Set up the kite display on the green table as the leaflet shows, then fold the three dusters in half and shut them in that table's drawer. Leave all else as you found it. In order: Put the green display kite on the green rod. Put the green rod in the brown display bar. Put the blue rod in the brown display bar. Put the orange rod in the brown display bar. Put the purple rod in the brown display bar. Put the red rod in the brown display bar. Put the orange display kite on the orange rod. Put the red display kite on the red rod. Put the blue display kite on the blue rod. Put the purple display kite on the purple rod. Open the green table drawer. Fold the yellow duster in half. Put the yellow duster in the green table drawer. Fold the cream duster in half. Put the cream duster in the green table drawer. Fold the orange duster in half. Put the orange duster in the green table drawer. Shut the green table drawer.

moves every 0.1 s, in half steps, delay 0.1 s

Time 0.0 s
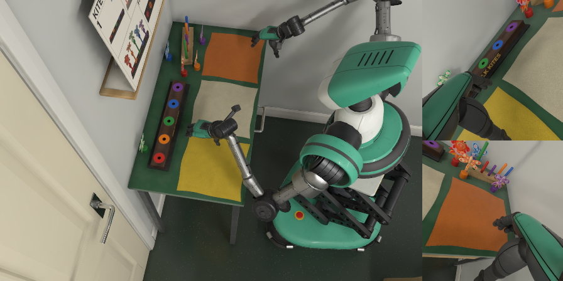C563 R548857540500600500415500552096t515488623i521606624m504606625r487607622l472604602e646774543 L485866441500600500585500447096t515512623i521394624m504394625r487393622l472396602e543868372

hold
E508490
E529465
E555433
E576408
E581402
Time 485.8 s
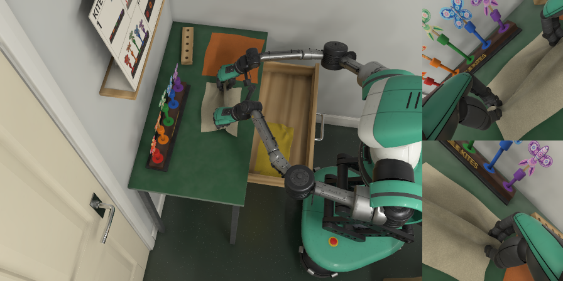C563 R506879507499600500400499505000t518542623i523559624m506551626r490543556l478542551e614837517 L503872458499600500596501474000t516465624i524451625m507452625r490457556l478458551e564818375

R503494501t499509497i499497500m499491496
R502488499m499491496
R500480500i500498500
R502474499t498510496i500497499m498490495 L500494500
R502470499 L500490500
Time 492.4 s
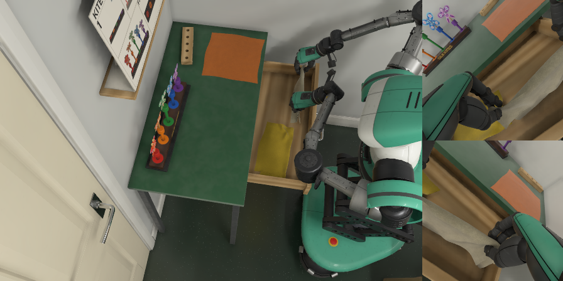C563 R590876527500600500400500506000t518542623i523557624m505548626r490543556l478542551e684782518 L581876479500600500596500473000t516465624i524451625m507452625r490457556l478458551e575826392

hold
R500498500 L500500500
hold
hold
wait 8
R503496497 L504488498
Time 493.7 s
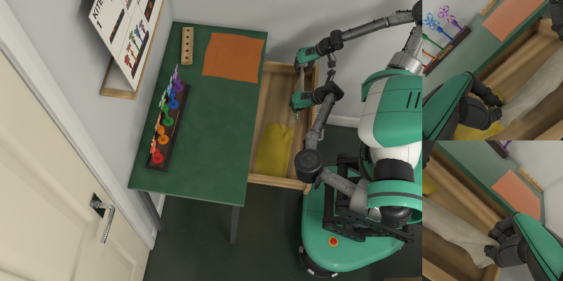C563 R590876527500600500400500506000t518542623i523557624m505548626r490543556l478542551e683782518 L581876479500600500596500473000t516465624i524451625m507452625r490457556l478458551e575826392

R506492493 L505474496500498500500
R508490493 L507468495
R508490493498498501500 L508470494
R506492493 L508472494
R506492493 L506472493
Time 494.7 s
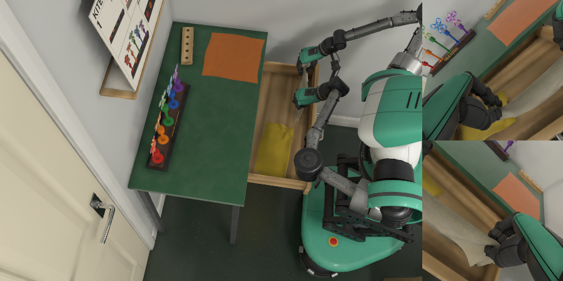C563 R592874525500600500400500506000t518542623i523557624m505548626r490543556l478542551e686780515 L583867478500600500596500474000t516465624i524451625m507452625r490457556l478458551e574823392

L502498499
hold
hold
hold
hold
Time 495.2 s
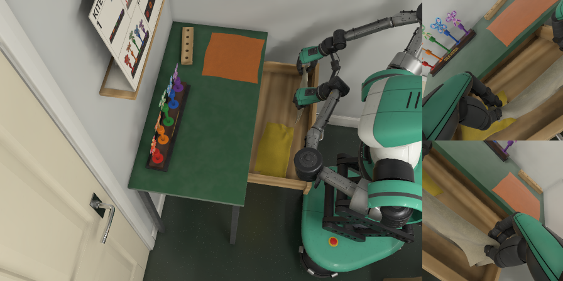C563 R592874525500600500400500506000t518542623i523557624m505548626r490543556l478542551e686780515 L583867478500600500596500474000t516465624i524451625m507452625r490457556l478458551e574823392

hold
hold
hold
hold
hold
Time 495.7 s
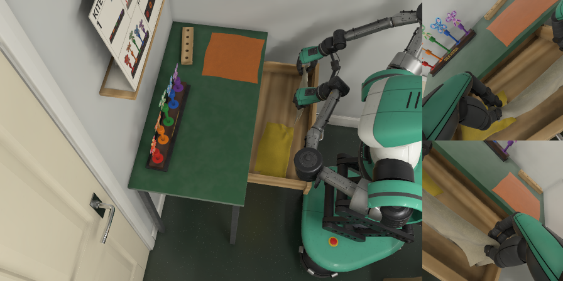C563 R592874525500600500400500506000t518542623i523557624m505548626r490543556l478542551e686780515 L583867478500600500596500474000t516465624i524451625m507452625r490457556l478458551e574823392

hold
hold
hold
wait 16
R500506500 L497508499
R498514501 L496518500
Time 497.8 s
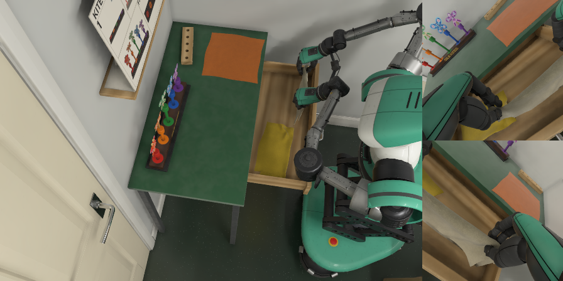C563 R592874525500600500400500506000t518542623i523557624m505548626r490543556l478542551e686780515 L583867478500600500596500474000t516465624i524451625m507452625r490457556l478458551e574823392

R496518502 L490522502
R494516502 L486518503
R493512503 L486516502
R490510502 L486514502
R487510501 L484514502
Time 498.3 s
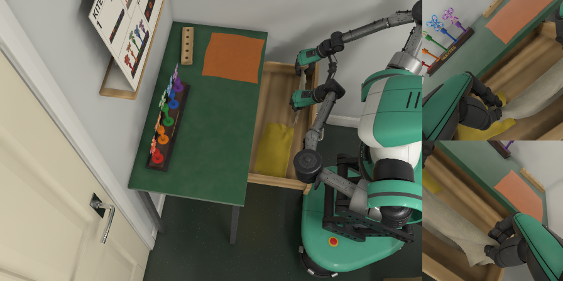C563 R590878526500600500400500506000t518542623i523557624m505548626r490543556l478542551e683781518 L580872478500600500596500474000t516465624i524451625m507452625r490457556l478458551e574825392

R486512502 L482514503e497496499
R486512503 L484516502
R488510503500502500500 L484516502501500502500
R487510501 L490518502
R488510503 L496520502e506520500
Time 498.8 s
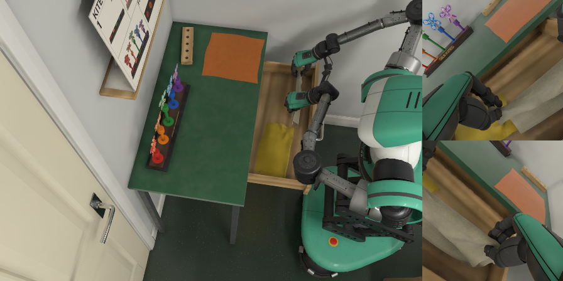C563 R587881526500600499400500506000t518542623i523557624m505548626r490543556l478542551e680784521 L575877479500600500596500474000t516465624i524451625m507452625r490457556l478458551e574826391

R489512505 L501522502e509528501
R493512503 L501522502e509528501
R496514502 L501522502e509524501
R497516503 L498522501e508524499
R500516504 L498522501e508524499
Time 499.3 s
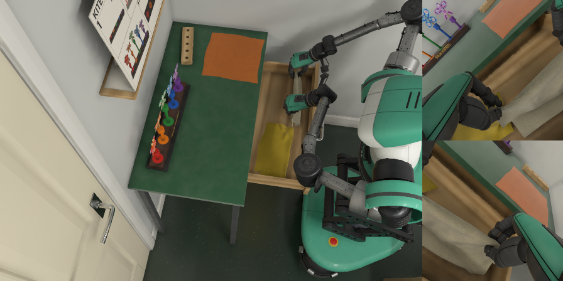C563 R585885527500600499400500506000t518542623i523557624m505548626r490543556l478542551e677787523 L575883480500600500596500474000t516465624i524451625m507452625r490457556l478458551e576832391

R499516503 L498524501e508524499
R499516503 L499522503e511522500
R499516503 L501520502e511520500
L500512500
R500502500
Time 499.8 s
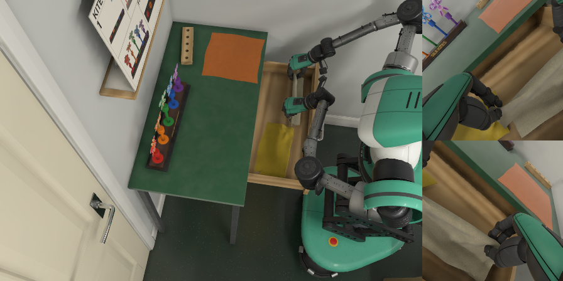C563 R584889528500600499400500506000t518542623i523557624m505548626r490543556l478542551e675789525 L575889480500600500596500474000t516465624i524451625m507452625r490457556l478458551e578837390

hold
hold
R497492499 L497488499
R497484497502500499500 L493476499
R496480495 L490470497499500498500
R495480493 L490470497
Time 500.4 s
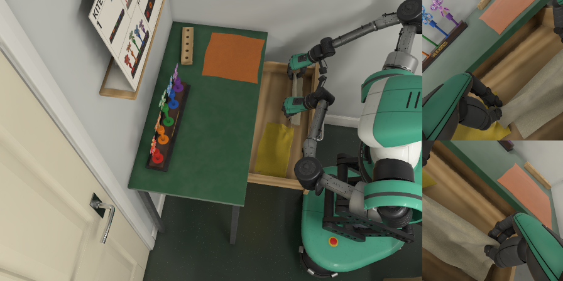C563 R584888528500600500400500506000t518542623i523557624m505548626r490543556l478542551e675789524 L574887480499600500596501474000t516465624i524451625m507452625r490457556l478458551e578837390

R494480496 L490470497
R492482497 L490470497
R488486496 L487474499
R486488497 L478478500
R484490498 L474482500
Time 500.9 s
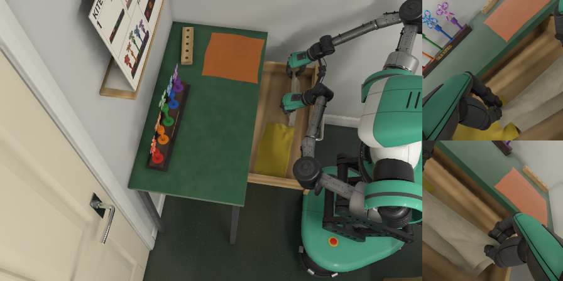C563 R582883526500600500400500506000t518542623i523557624m505548626r490543556l478542551e676788524 L571879479500600500596500473000t516465624i524451625m507452625r490457556l478458551e576835389

R482490499 L476482499
R482490499 L478482498e488474496
R484490498 L478482500e486464497
R490494497 L486488502e491476499
Le496492500
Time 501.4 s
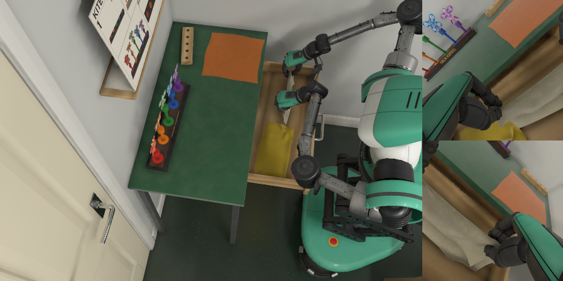C563 R577881526500600500400500506000t518542623i523557624m505548626r490543556l478542551e674790525 L565874479500600500596500474000t516465624i524451625m507452625r490457556l478458551e574829389

R500498500 L500498500
hold
hold
hold
hold
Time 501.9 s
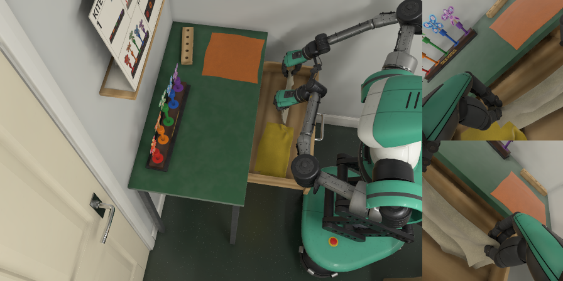C563 R577881526500600500400500506000t518542623i523557624m505548626r490543556l478542551e674790525 L564874479500600500596500474000t516465624i524451625m507452625r490457556l478458551e573828389

hold
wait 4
R506498500 L508500499
R514498497 L516498496
R522496495 L526496494
R526496494 L534496493
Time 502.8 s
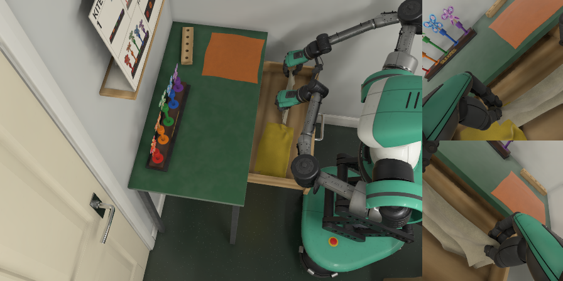C563 R579880526500600500400500506000t518542623i523557624m505548626r490543556l478542551e675789525 L566874479500600500596500474000t516465624i524451625m507452625r490457556l478458551e573828389

R528494495 L536496494
R530494494498498501500 L536494494
R531494496 L536494492
R528496495 L536496492
R522496495 L528498495
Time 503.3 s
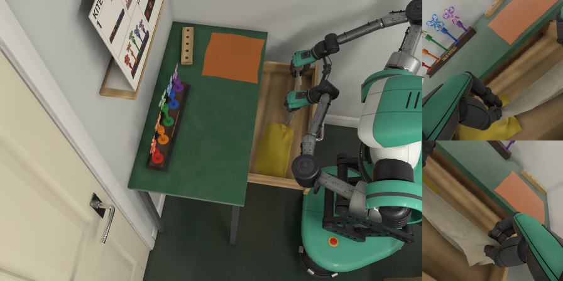C563 R586879524500600500400500505000t518542623i523557624m505548626r490543556l478542551e679784521 L576872477500600500596500474000t516465624i524451625m507452625r490457556l478458551e574830389

R516498496 L520498496
R510498498 L512498497
R502500499 L502500499
R494504502 L492506501
R488508503 L484512504
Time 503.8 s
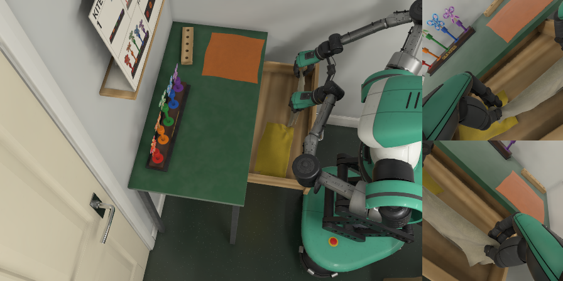C563 R589879524500600500400500505000t518542623i523557624m505548626r490543556l478542551e682782519 L579872476500600500596500474000t516465624i524451625m507452625r490457556l478458551e575830390

R486510503 L482516503
R486510503 L482516503e498498496
R486508503 L480516504e498498496
R486508503 L483516505e499500498
R486510503 L484518504
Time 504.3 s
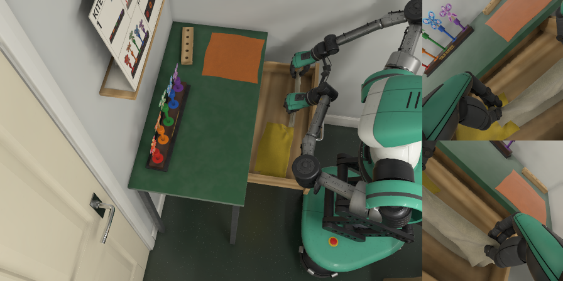C563 R585881525500600500400500505000t518542623i523557624m505548626r490543556l478542551e679784521 L574877478500600500596500474000t516465624i524451625m507452625r490457556l478458551e574831389

R487510505 L485518506
R490510506 L488520507
R490510508 L494522507
R493510509 L497522508
R493510509 L495522509
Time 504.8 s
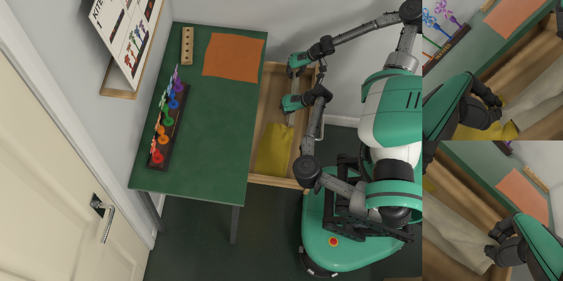C563 R582885527500600500400500505000t518542623i523557624m505548626r490543556l478542551e676788524 L571882479500600500596499474000t516465624i524451625m507452625r490457556l478458551e575832390

R494510511 L495522509
R494510511 L496520506
L498512505e507514501
R501502502
hold
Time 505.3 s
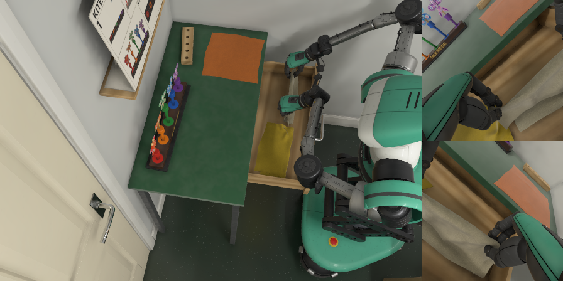C563 R581887529500600500400500505000t518542623i523557624m505548626r490543556l478542551e674790525 L570887481500600500596499474000t516465624i524451625m507452625r490457556l478458551e577835391

hold
hold
hold
hold
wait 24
R502498506 L509500501
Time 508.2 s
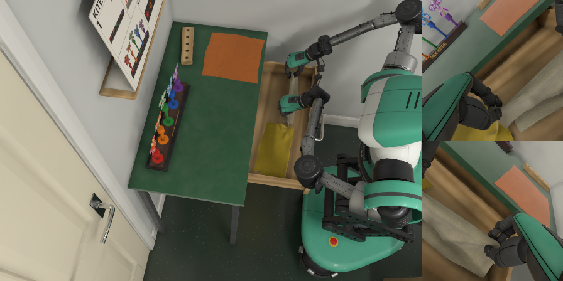C563 R581887529500600500400500505000t518542623i523557624m505548626r490543556l478542551e674790525 L570887481500600500596500474000t516465624i524451625m507452625r490457556l478458551e577835391

R502496510 L517500504
R505496513 L520500507
R505498511500502500500 L519498505e511512506
R501502508 L519498505e513516505
R500508504 L518500506e513516505
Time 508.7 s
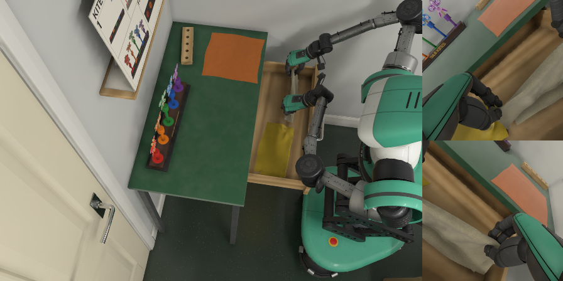C563 R582887531500600500400500506000t518542623i523557624m505548626r490543556l478542551e674789525 L574887482500600500596500474000t516465624i524451625m507452625r490457556l478458551e579836392

R500512504 L511506506
R499512503 L504510505
R499512503 L497514503
R498510501 L494516502502500499500
R498506501 L496510502
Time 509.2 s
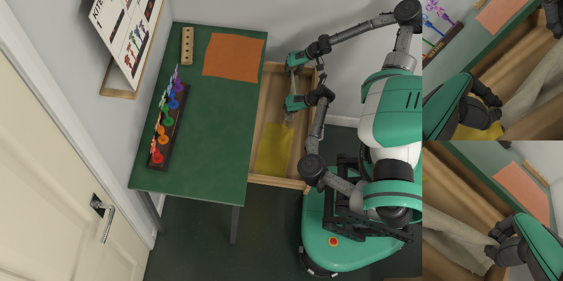C563 R582890532500600500400500506000t518542623i523557624m505548626r490543556l478542551e673791526 L576890484500600500596500474000t516465624i524451625m507452625r490457556l478458551e582839394

hold
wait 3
L500500500
R497502499501500497500 L496502500
R494504500 L492502501501500497500
R492504501500500496500 L487504501500500496500
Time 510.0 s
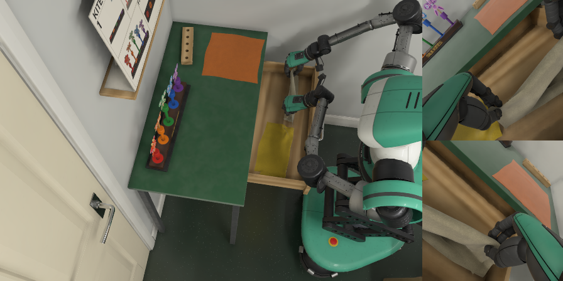C563 R581890532501600500400501506000t518542623i523557624m505548626r490543556l478542551e672792526 L575891484501600500596500474000t516465624i524451625m507452625r490457556l478458551e582840393

R491504499500500496500 L487504501500500496500
R493504499500500496500 L489504500
R494502500500500496500 L490504502500500496500
R494504500500500496500 L490504502
R491504499500498496500 L489504500500500496500
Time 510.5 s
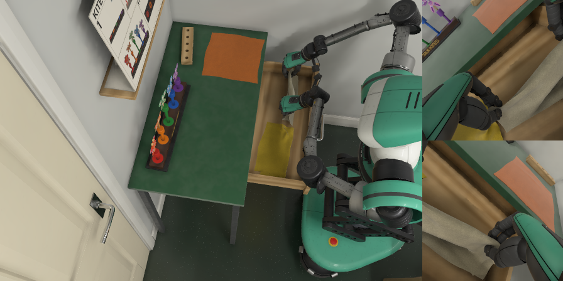C563 R580892533504600500400504506000t518542623i523557624m505548626r490543556l478542551e670794527 L573892484504600501596497474000t516465624i524451625m507452625r490457556l478458551e581840393

R491504499 L489504500500500496500
R493504499500500496500 L487504501500500496500
R494506500 L490504502500500496500
R494506500500500496500 L490504502
R494506500500500494500 L490506502500500496500
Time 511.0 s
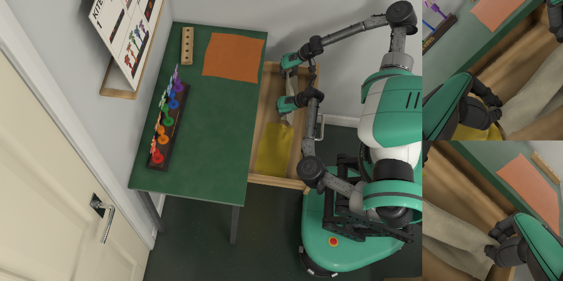C563 R577893533508600500401508506000t518542623i523557624m505548626r490543556l478542551e667797529 L569893485508600501596492474000t516465624i524451625m507452625r490457556l478458551e581840392

R494508500 L491508499500500496500
R494508500500500496500 L491508499500500496500
R494508500500500496500 L492508501498500494500
R494506500498500496500 L492508501498500494500
R496508500500500496500 L494508500500500496500
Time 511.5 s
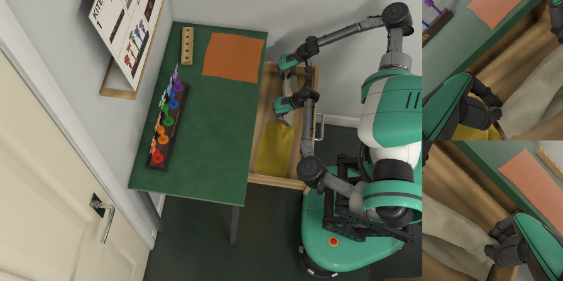C563 R576895533513599500401513506000t518542623i523557624m505548626r490543556l478542551e665800530 L567895485513599500596488474000t516465624i524451625m507452625r490457556l478458551e582841393

R494508500500500496500 L494508500500500496500
R494508500500500494500 L492508501500500496500
R494506500 L492508501500500494500
R494508500500500496500 L492508501500500494500
R494508500500500496500 L494508500500500496500
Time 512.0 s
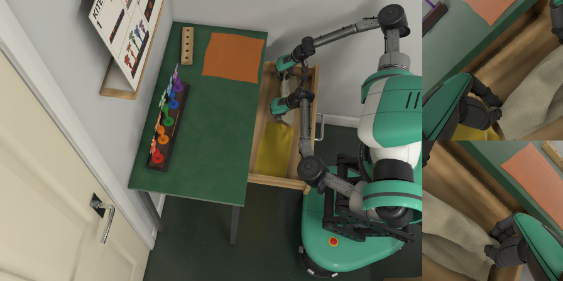C563 R574898533517598500402517506000t518542623i523557624m505548626r490543556l478542551e662803531 L565898485517598500595483474000t516465624i524451625m507452625r490457556l478458551e582841393

R494508500500500496500 L494508500500500496500
R496504500500500496500 L494506500
R500502500499500498500
hold
hold
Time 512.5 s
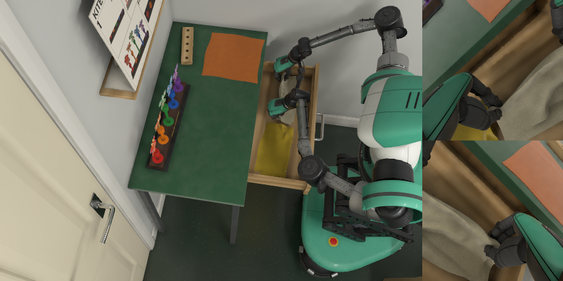C563 R573899533521598499402521506000t518542623i523557624m505548626r490543556l478542551e660806531 L564900485521598500594480474000t516466624i524451625m507452625r490457556l478458551e583841394

R499498498
Rt498505498i500501500m501497498r500500501l500500501 Lt500489496i498504498m499502498r500500501
Rt497488501i501513501m502515501r500498503l500500503 Lt499503499i501489502m500487501r500503503l501502503
Rt497471502i501525502m501530501r500499505l501498506 Lt499517500i501473501m500476501r501504506l501501505
Rt496466502i500526501m500534500r500498507l501498507 Lt499522501i500475501m500474501r500501505l501502507
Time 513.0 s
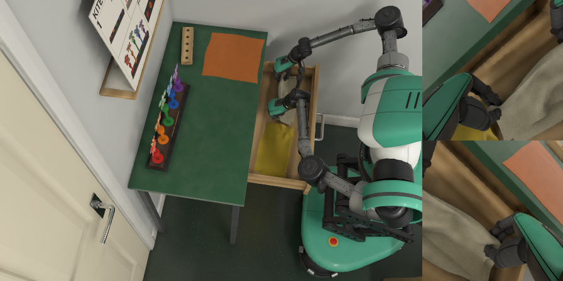C563 R573899533521598499402521506007t517538623i524564625m507555626r490542558l478541553e660806531 L564900485521598500594480474004t516465623i525446626m507446625r490459558l479459553e583841394

Rm499522499 Li500480499m499480500r500500504
Rm500511498r500499504l500499503 Li499490498m500489499r500500502l500502503
Rm500504500 Li499495499r500500502l500500502
Rm500502500r500500502 Lm500498500r500500502l500500501
Lr500500502
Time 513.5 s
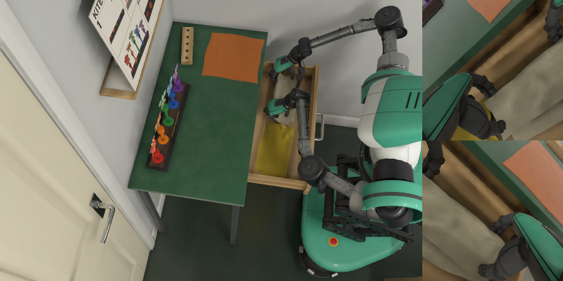C563 R573899533521598499402521506063t515508624i523586625m506585625r490540565l478539560e660806531 L564900485521598500594480474052t515487625i524420625m507420625r490460564l479461559e583841394

Lr500500502
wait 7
R494498500 L493498499501500497500
R486496502 L487496499505502496500
R482496503 L482496499506502498500e487492488
R484494502 L484494498506502498500e485486489
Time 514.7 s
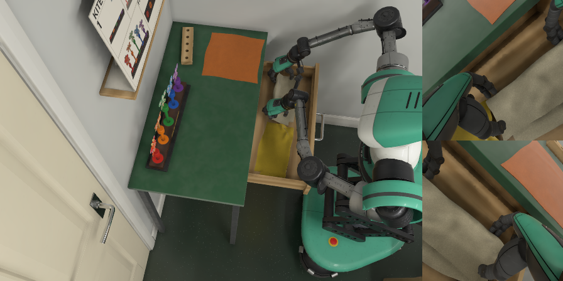C563 R571899533520598499402521505063t515508624i523586625m506586625r490541566l478539560e659807531 L562899485522597502594479473052t515487625i524420625m506420626r490460566l479461559e582841393

R493482499500500504500 L490484497505502502500e481482486
R500464494500500511500 L500472496505502507500e481484484
R503444490500500515500 L503454492505500513500e478484483
R503430486501500517500 L502442488504500516500
R499424483502500516500 L500438485502498514500
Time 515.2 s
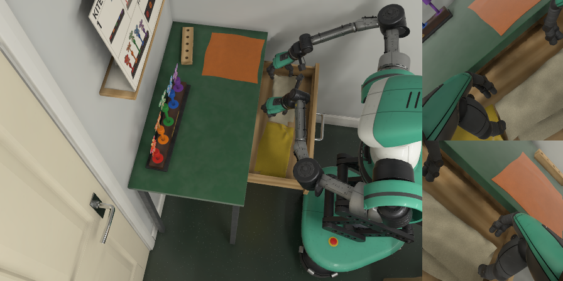C563 R570892532514599499401514505063t515508624i523586625m506586625r490541566l478539560e662803531 L560893485518598506594485471052t515487625i524420625m506420626r490460566l479461559e577837389

R496424480501500513500 L498438484501498513500
R493426477500500511500 L497440482500498511500
R488430477500500511500e524486490 L496440480499498509500e478462489
R470448475499498507500 L496440480499496507500e477448490
R451468470499494503500 L492444480499496507500e481456490
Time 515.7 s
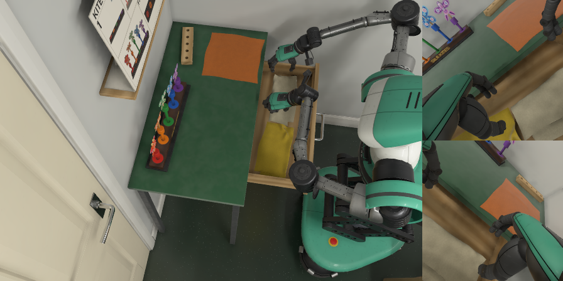C563 R568873527502600501400502506063t515508624i523586625m506586625r490541566l478539560e670794528 L559877480506600507596496472052t515487625i524420625m506420626r490460566l479461559e572831385

R437484467500492500500 L475462476498494505500
R431488468503492501500 L457480468497492503500
R430490466503492501500 L449488465498490501500e480474473
R430490466501492502500 L448488463497488499500e480466473
R430490466501492502500 L448488463497490499500e485478474
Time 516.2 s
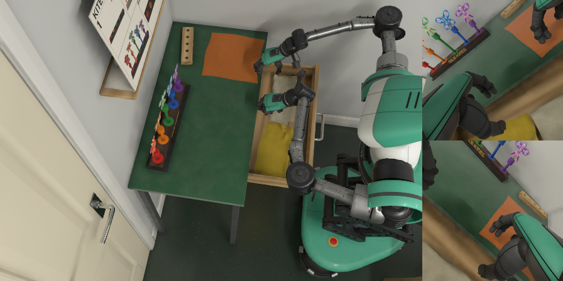C563 R550867518500600501400500498063t515508624i523586625m506586625r490541566l478539560e658806531 L550868472501600506598500480052t515487625i524420625m506420626r490460566l479461559e567823380

R431490468502492499500 L449488465498490501500e489490474
R432488465502492499500 L449488465498490501500e489492474
R432488465503492501500 L449488465498488501500
R430490466503492501500 L451490464498490501500
R430490466503492501500 L448488463498490501500
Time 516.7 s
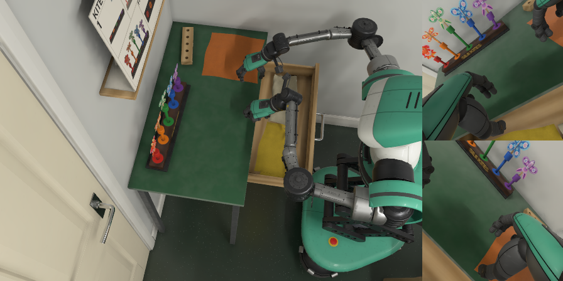C563 R531864509500600502400501491063t515508624i523586625m506586625r490541566l478539560e639820530 L536865463501600504599500490052t515487625i524420625m506420626r490460566l479461559e563819373

R432490465501494502500 L448488463500490500500
R435490468501494502500 L451488464500490500500
R446490473503494501500 L460490471498492501500
R461494479503494501500 L473494481498494501500
R481496490 L485496491
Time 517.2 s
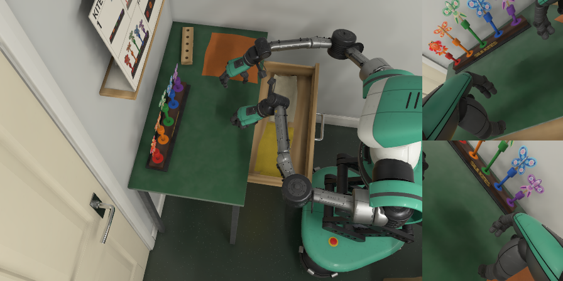C563 R514862502500600503401501485063t515508624i523586625m506586625r490541566l478539560e620827523 L524862454500600504600500498052t515487625i524420625m506420626r490460566l479461559e562818367

R495498498 L497498497500498500500
hold
hold
hold
B500500499
B501500497
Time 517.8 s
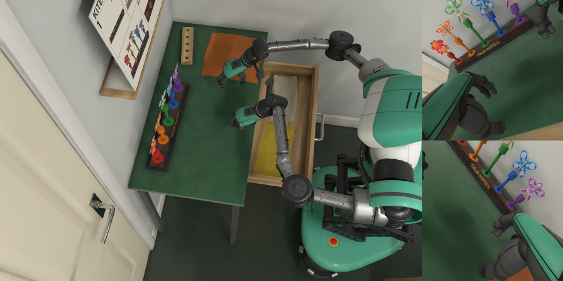C563 R513862501500600504401500484063t515508624i523586625m506586625r490541566l478539560e618828522 L523862453500600503600500499052t515487625i524420625m506420626r490460566l479461559e561818367

B502500495
B503499494
B504499492
B505499490
B505499488
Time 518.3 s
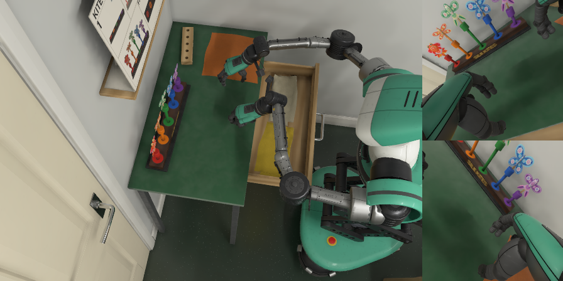C563 R514862504500600504401500486063t515508624i523586625m506586625r490541566l478539560e619828523 L523862456500600503600500497052t515487625i524420625m506420626r490460566l479461559e560818369

B506498487
B507498486
B507499484
B507499483
B508498483
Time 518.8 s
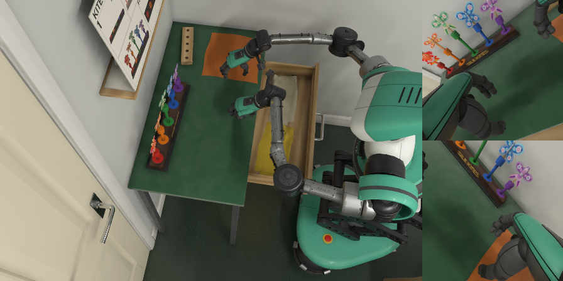C563 R516862514500600504400500492063t515508624i523586625m506586625r490541566l478539560e622828527 L523862466501600503600500491052t515487625i524420625m506420626r490460566l479461559e555818376

B508498483
B508498482
B508498482
B508498482
B508498483
